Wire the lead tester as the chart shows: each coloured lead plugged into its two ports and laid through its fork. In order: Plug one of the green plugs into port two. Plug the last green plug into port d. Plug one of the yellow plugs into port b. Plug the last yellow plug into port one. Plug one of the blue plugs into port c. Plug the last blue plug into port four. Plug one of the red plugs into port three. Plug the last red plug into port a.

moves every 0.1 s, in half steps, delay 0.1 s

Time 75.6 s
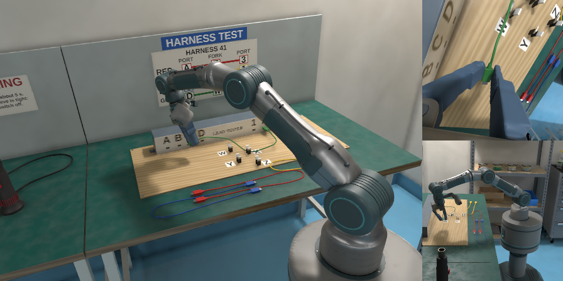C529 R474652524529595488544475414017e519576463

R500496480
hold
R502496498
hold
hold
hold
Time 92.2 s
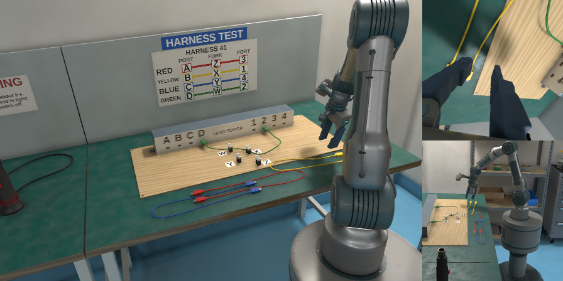C529 R600655522489596525467473590040e587534434

R555518490500522496500
R532514494500514496500
R514512496
R504506497
hold
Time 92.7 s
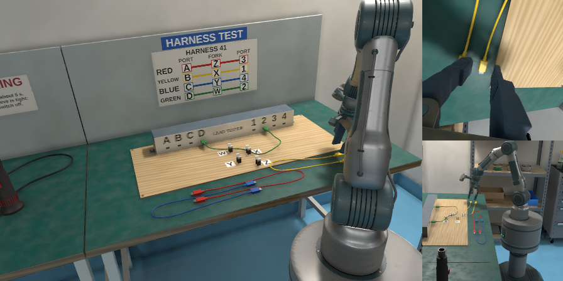C529 R611660520494596526479473594040e590535435

hold
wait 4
R496498499
hold
hold
hold
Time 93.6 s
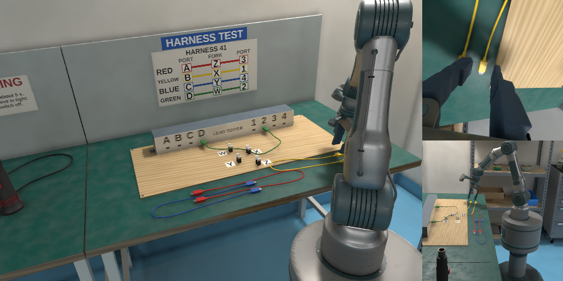C529 R610660520494596526479473594040e590535436

R501522494500500500483
R502544491
R501548496
R500534500
R498522500
